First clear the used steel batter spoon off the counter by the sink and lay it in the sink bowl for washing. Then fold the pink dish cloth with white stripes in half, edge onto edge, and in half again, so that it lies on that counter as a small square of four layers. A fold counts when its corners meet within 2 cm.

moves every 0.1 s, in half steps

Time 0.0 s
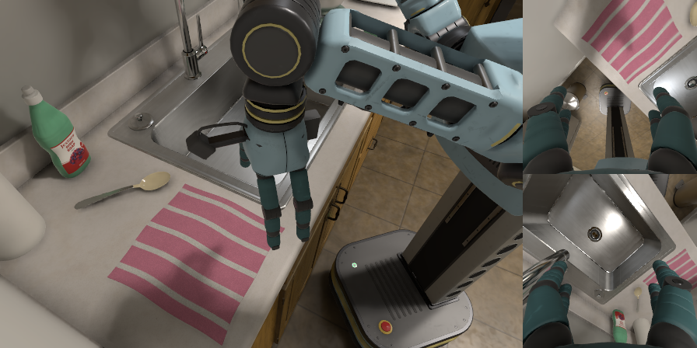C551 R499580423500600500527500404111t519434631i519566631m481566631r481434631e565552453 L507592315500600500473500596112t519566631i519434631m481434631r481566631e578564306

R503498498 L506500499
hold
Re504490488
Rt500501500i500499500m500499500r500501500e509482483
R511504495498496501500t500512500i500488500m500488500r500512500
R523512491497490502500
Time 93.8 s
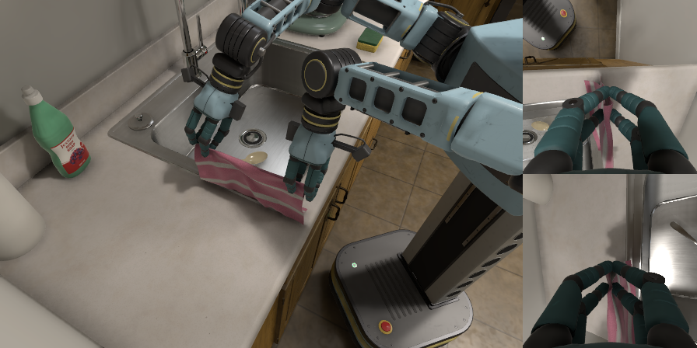C551 R474626371459589477545541579000t519498630i519509630m481508633r481492633e543579444 L522628343487596476453473416000t518505632i519494633m481488632r481504632e580563299

R463526431 L464528428527500486500
R465530430502500499500 L464528428531500481500
R466534432 L463532431533500480500
R467538434 L464536433537500480500
R467544438 L465542435539500479500
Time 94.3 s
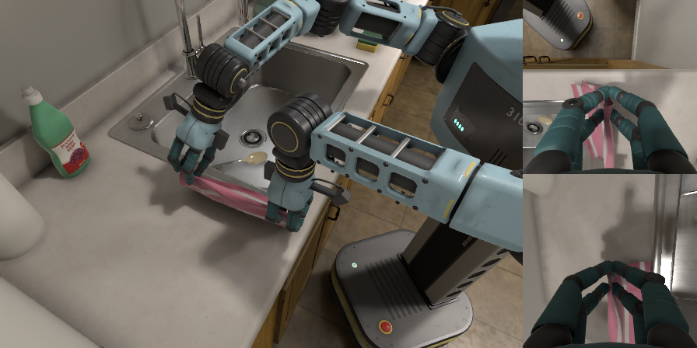C551 R466633357461589478546539580000t519498630i519509630m481508633r481492633e538582428 L515635329500600498451498413000t518505632i519494633m481488632r481503632e578572287

R469548441 L467548438539500479500
R471550445501500502500 L469550441535500481500
R474548450 L473550448532500483500
R479544457 L479546454527500486500
R484536465 L484538463522500489500
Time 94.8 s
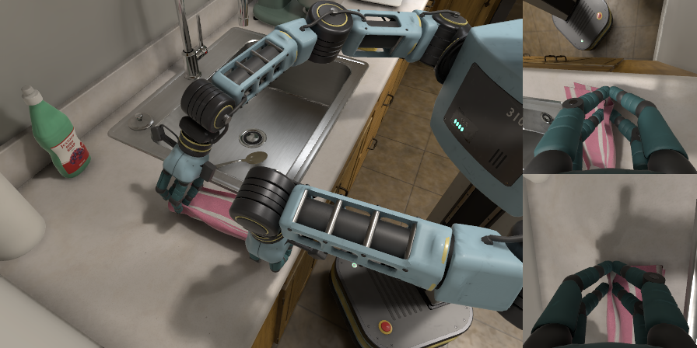C551 R460642346461590479545539580000t519498630i519509630m481508633r481492633e538589413 L509644319512597521452524415000t518505632i519494633m481488633r481503632e576585282

R489528474 L489530474516500492500
R493516485 L495518484510500494500
hold
R502502499
hold
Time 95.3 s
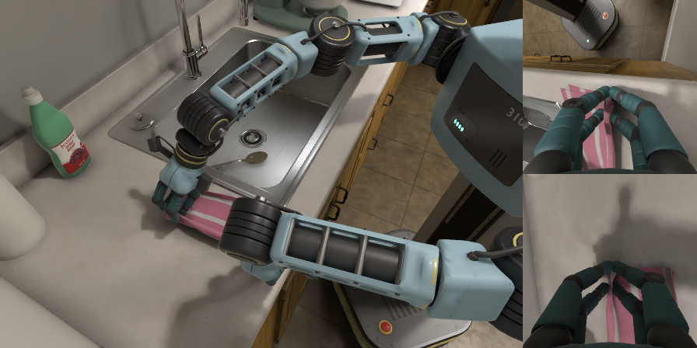C551 R459645344460589479545539580000t519498630i519509630m481508633r481492633e538593406 L508647316515595527453531417000t518505632i519494633m481487633r481503632e574589283

L503500501
hold
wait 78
R502500499498500501500 L501498497
R502500496 L501500495502500499500
R500502493497500502500 L499502491503500498500
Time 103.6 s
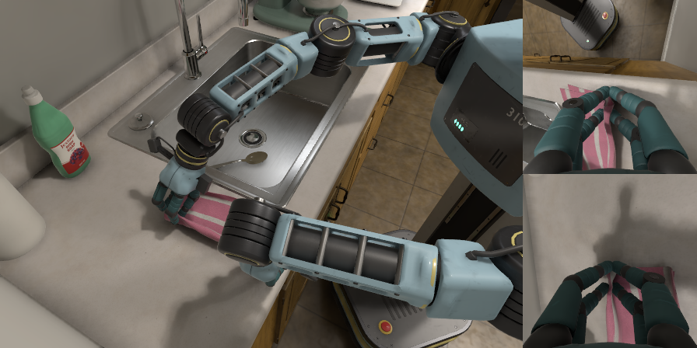C551 R458645343460589478545540580000t519498630i519509630m481508633r481492633e538593406 L508647316515595527453531417000t518505632i519494633m481487633r481503632e574590283

R500502488495500503500 L500502488505500497500
R498504485493500504500 L498504485505500497500
R499504482493500504500 L499504482505500497500
R500504484493500504500 L499504482505500497500
R501504486493500504500 L498504485505500497500
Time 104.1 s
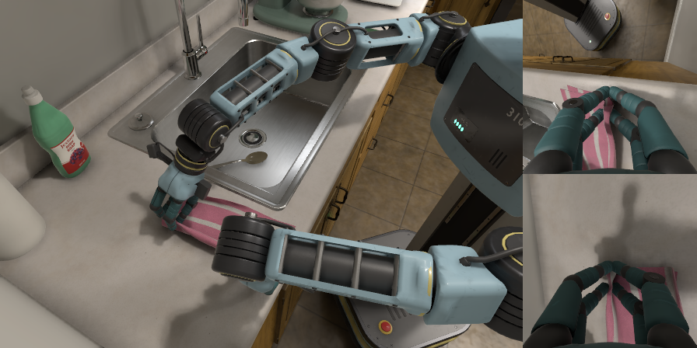C551 R458646340458587475544544578000t519498630i519509630m481508633r481492633e539594404 L507648313517594530454535418000t518505632i519494633m481487633r481503632e574592284

R500502488 L500502488
R499502491495500503500 L499502491504500500500
hold
hold
hold
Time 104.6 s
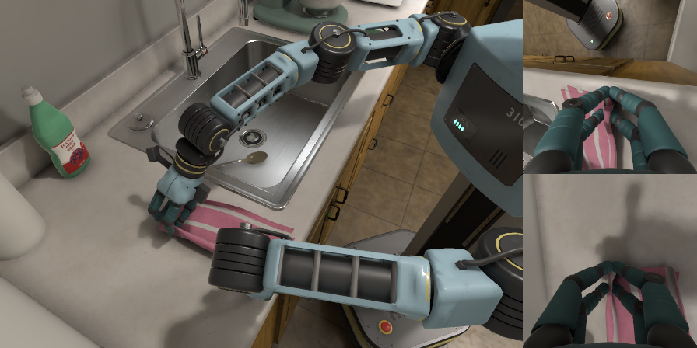C551 R457647338457586473544546577000t519498630i519509630m481508633r481492633e539595404 L506649311518593532454537419000t518505632i519494633m481487633r481503632e573593285

hold
hold
hold
hold
hold
hold
hold
hold
hold
hold
hold
R505498501
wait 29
L504496500
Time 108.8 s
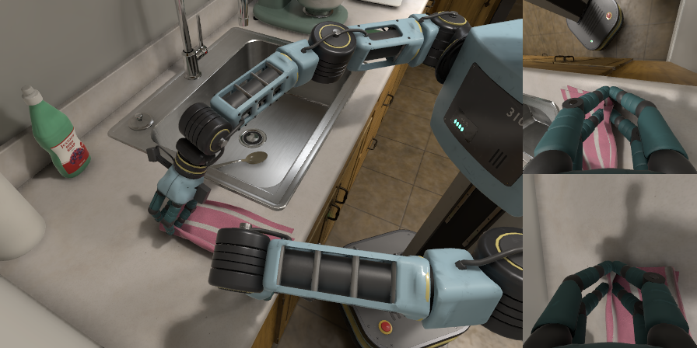C551 R457647338457586473544546577000t519498630i519509630m481508633r481492633e539595404 L506649311518593532454537419000t518505632i519494633m481487633r481503632e573593285

L504494500t500487493i500520489
L504492500t500495496i500512493m500513494r500491494
L504490502t500508498i500495497m500500497r500507498
Lt500516499i500484498m500491498r500518499
Lt500516500i500483499m500488499r500520500
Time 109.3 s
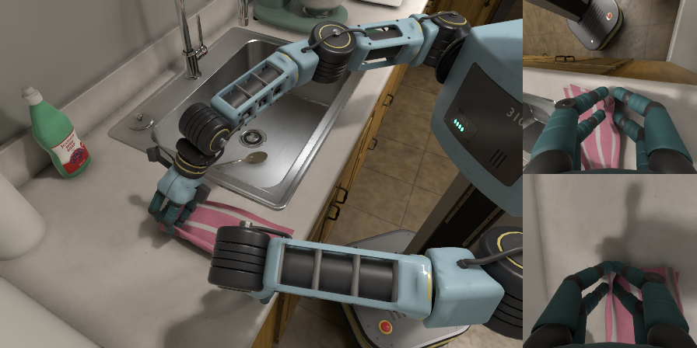C551 R457647338457586473544546577000t519498630i519509630m481508633r481492633e539595404 L506648311518593532454537419012t518515631i519487631m481485631r481513631e573593285

hold
Lr500507500
Li500497500m500498500
hold
hold
L505502501487500506500
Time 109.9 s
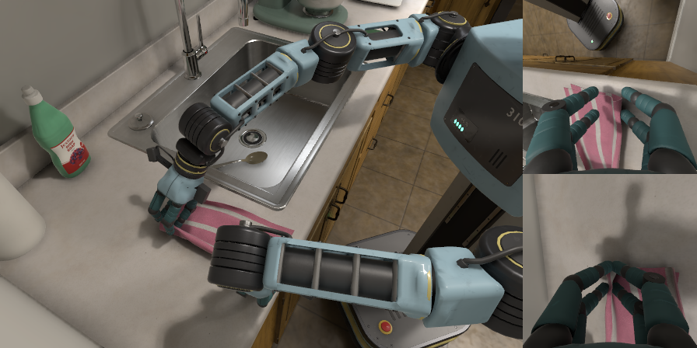C551 R457647338457586473544546577000t519498630i519509630m481508633r481492633e539595404 L506648311518593532454537419030t518523631i519477631m481477631r481523631e573593285

L508504505475500513500
L509504506466500521500
L510504508459500525500
L509506506459500525500
L506506506461500524500t500494500i500505500m500504500r500495500
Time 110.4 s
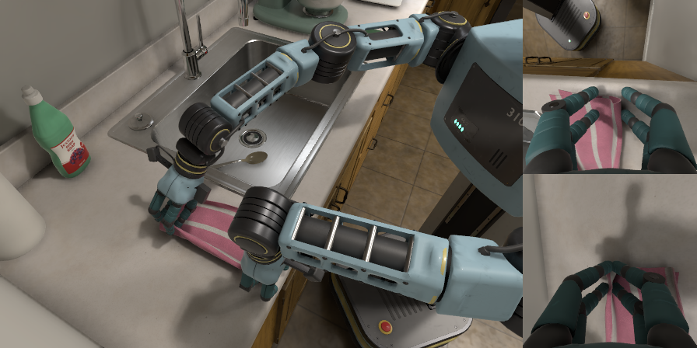C551 R457647338457586473544546577000t519498630i519509630m481508633r481492633e539595404 L507649312506599510451511413030t518523631i519477631m481477631r481523631e576586281

L504504502471500518500
L502502499t500494500i500505500m500504500r500495500
L501500495t500494500i500505500m500504500r500495500
L500500493t500494500i500505500m500504500r500495500
L499498491t500494500i500505500m500504500r500495500
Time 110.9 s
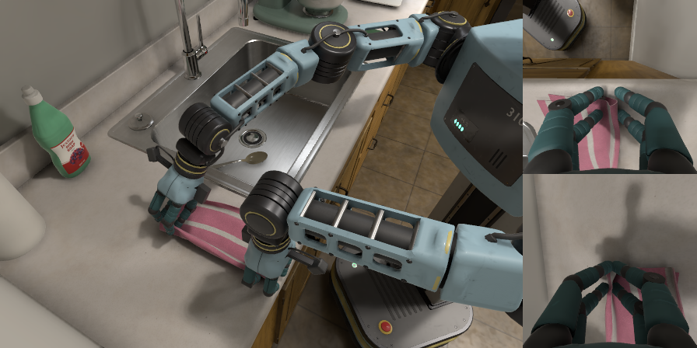C551 R457647338457586473544546577000t519498630i519509630m481508633r481492633e539595404 L507650311500600500451500413012t518513631i519485631m481483631r481515631e577583281

L498498492t500494500i500505500m500504501r500495500
L499498494t500494500i500505500m500504501r500495500
L499500494t500494500i500505500m500504500r500495500
L500500493t500494500i500505500m500506500r500495500
L499500491t500494500i500505500m500506500r500495500
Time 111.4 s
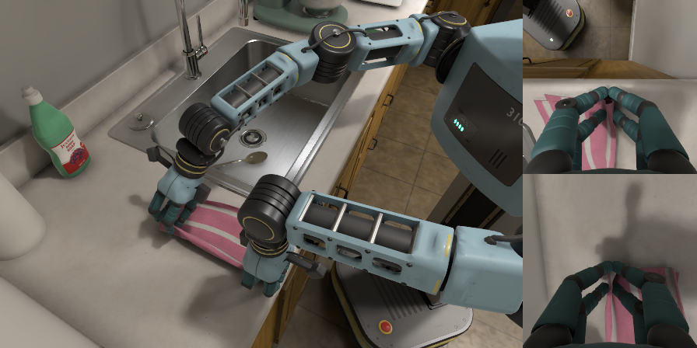C551 R457647338457586473544546577000t519498630i519509630m481508633r481492633e539595404 L506650310500600500451500413000t518504632i519491631m481489631r481509631e577583281

Li500505500m500505500r500495500
Lt500496499i500506499m500506500r500495500
Li500508499m500507500r500494500
L503498501i500509499m500508499r500493499
Li500507498r500495498
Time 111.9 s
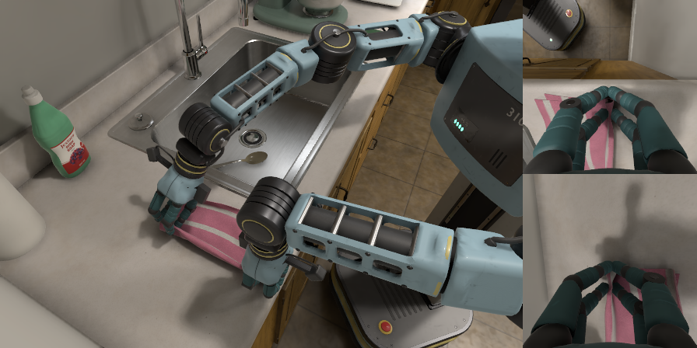C551 R457647338457586473544546577000t519498630i519509630m481508633r481492633e539595404 L506650309500600500451500413000t518504633i519492634m481491634r481507633e577584281

Lt500493497i500510495m500511495r500490495
Lt500489495i500515492m500516492r500485492
Lt500486493i500519490m500520490r500480490
Li500519490m500520490r500480490
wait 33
L503494501t500488494i500518491m500519490r500481490
L503488501t500500498i500505496m500506495r500494496
L504480502498500501500t500520500i500484499m500485499r500516499
L507474503t500530500i500471499m500472499r500529499
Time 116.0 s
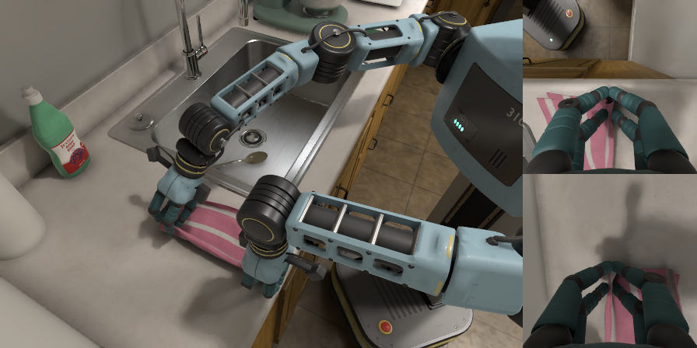C551 R457647338457586473544546577000t519498630i519509630m481508633r481492633e539595404 L506649309500600500451500413000t518505632i519492632m481491632r481507632e577583281

L512470509497504502500t500526500i500471500m500471499r500531499
L518472515497510502500t500518499i500481499m500481499r500520499e509478499
L524480520497516502500e509478499
L529488525497518502500
L533496527497520502500
